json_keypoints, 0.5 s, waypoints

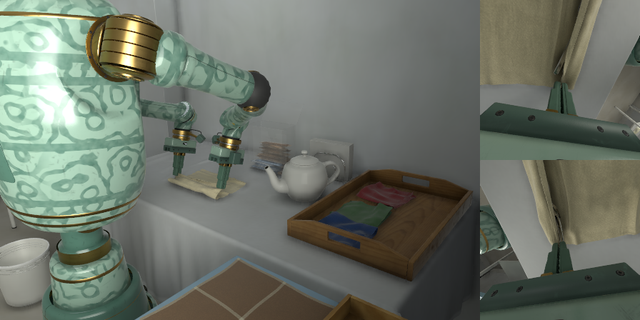R 439 -41 41, -31 5 -95, 95 0 -31, 2. L 440 191 32, -30 -4 -95, -95 0 30, 2. Base. Camera -332 -884 495, 68 66 -31, 69 -72 -5
{"right": {"points": [475.5, -46.3, 154.9, 428.4, -40.9, 44.1, 449.2, -40.8, 37.4]}, "left": {"points": [475.7, 195.4, 146.6, 429.3, 190.5, 35.5, 450.2, 190.5, 28.9]}, "base": [0.0, 0.0, 0.000]}

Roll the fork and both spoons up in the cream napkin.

{"right": {"points": [481.8, -46.8, 141.4, 434.3, -41.5, 30.7, 456.6, -41.4, 23.6]}, "left": {"points": [481.8, 196.1, 136.9, 435.0, 191.4, 25.9, 457.5, 191.4, 18.9]}, "base": [0.0, -0.6, 0.000]}
